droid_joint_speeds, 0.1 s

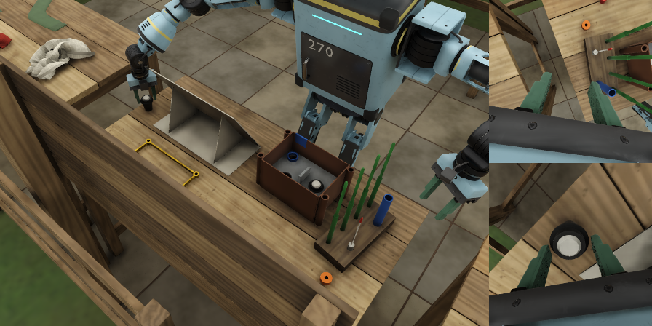R joints 83 66 -115 50 -66 52 -82, 392 -666 65, 0 0 -100, -87 50 0, 57. L joints 104 85 -80 103 97 -85 -14, 428 485 386, 25 -16 -96, -53 -85 0, 53. Torso joints 495. Base. Camera 1146 498 1195, -50 -42 -76, -64 77 0

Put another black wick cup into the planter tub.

[0.03, 0.03, -0.01, 0.04, -0.03, 0.02, 0.03, 0.49, 0.00, 0.00, 0.00, 0.00, 0.00, 0.00, 0.00, 0.52, 0.000, 0.000, 0.000, 0.00]
